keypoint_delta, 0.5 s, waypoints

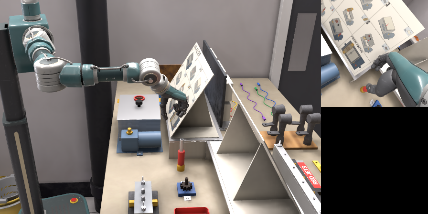R 51 614 1177, 0 100 1, 86 -1 51, 44, tips 15 17 124, 24 76 126, 6 76 125, -10 40 66, -22 39 59. Base. Camera 810, 0 44 90, 100 -1 0

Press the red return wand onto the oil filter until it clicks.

R531537444494500510506500486t500499500i500500500m500500500r500500500l500500500 B500500500
